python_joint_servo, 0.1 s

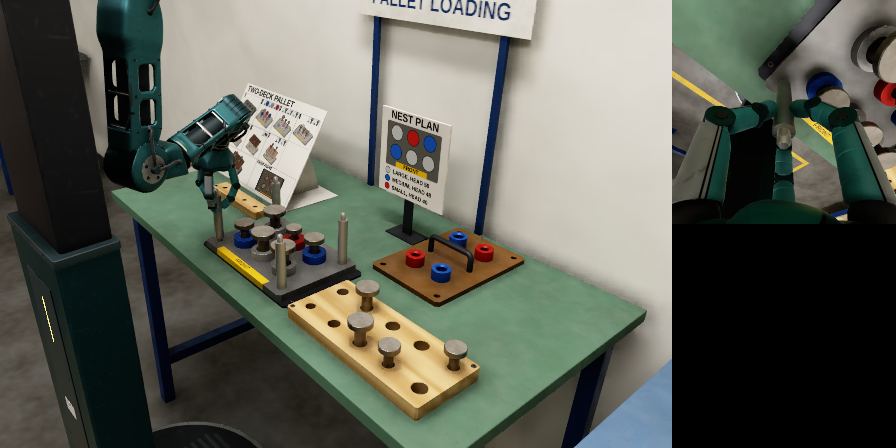R joints -15 -15 120 41 -99 103, 265 121 940, -1 0 -100, 19 -98 0, 15, tips 0 -16 151, 14 8 152, -14 8 151. Torso joints 841. Base. Camera -387 -977 1511, 62 65 -45, 73 -68 1
arm.servo_j([-0.253, -0.267, 2.101, 0.710, -1.734, 1.796])
arm.gripper.move(0.015)
arm.move_thumb(0.000, -0.016, 0.151)
arm.move_index(0.014, 0.008, 0.152)
arm.move_middle(-0.014, 0.008, 0.151)
torso.move(0.841)
base.move(0.000, 0.000, 0.000)

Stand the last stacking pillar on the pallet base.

arm.servo_j([-0.254, -0.271, 2.074, 0.707, -1.708, 1.774])
arm.gripper.move(0.001)
arm.move_thumb(0.000, 0.004, 0.140)
arm.move_index(-0.012, -0.007, 0.133)
arm.move_middle(0.012, -0.007, 0.133)
